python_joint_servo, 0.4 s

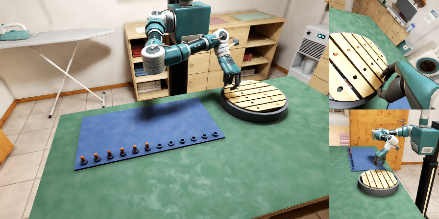R joints 79 18 -86 123 43 -96 84, 430 96 113, 2 -3 -100, 96 26 1, 28, tips 15 25 124, 24 68 126, 6 68 125, -10 40 66, -21 39 60. Torso joints 658. Base. Camera 1127 -379 586, -78 17 -61, 24 97 -4
arm.servo_j([1.374, 0.317, -1.496, 2.143, 0.757, -1.675, 1.458])
arm.gripper.move(0.028)
arm.move_thumb(0.015, 0.025, 0.124)
arm.move_index(0.024, 0.068, 0.126)
arm.move_middle(0.006, 0.068, 0.125)
arm.move_ring(-0.010, 0.040, 0.066)
arm.move_little(-0.021, 0.039, 0.060)
torso.move(0.658)
base.move(0.000, 0.000, 0.000)

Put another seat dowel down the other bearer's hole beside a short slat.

arm.servo_j([1.361, 0.626, -1.449, 2.192, 0.782, -1.563, 1.343])
arm.move_thumb(0.014, 0.025, 0.124)
arm.move_index(0.024, 0.069, 0.126)
arm.move_little(-0.022, 0.039, 0.059)
